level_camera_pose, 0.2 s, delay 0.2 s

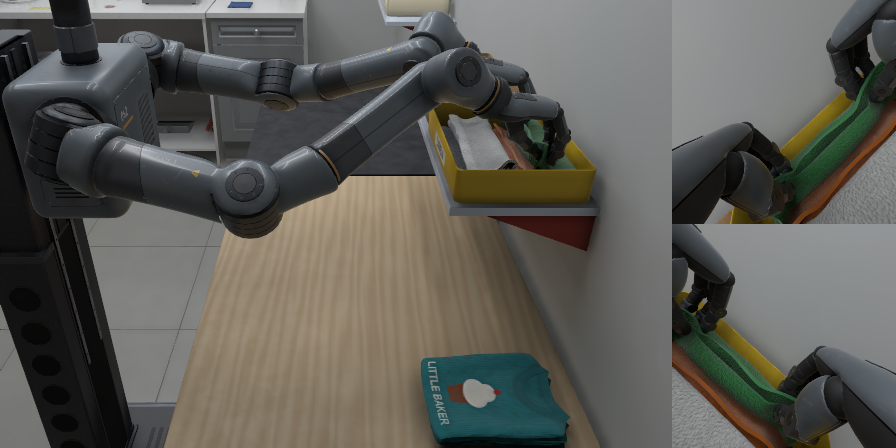R 338 414 925, 36 93 6, 92 -36 15, 0, tips 18 44 120, 25 61 125, 6 59 125, -13 52 121. L 339 420 1086, 35 93 -6, -92 36 17, 2, tips 18 -43 121, 25 -61 126, 6 -61 126, -13 -51 121. Base. Camera 782, 0 51 86, 100 0 0
R584604481536593506592464515000t500500500i500500500m500500500r500500500 L585605521535593494408536517002t500500500i500500500m500500500r500500500 B500500500

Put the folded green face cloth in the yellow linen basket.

R584603481532595505593468516000t502520491i498481493m500490496r500502500 L584605521531595495407531518000t503478490i498521492m500513494r500498500
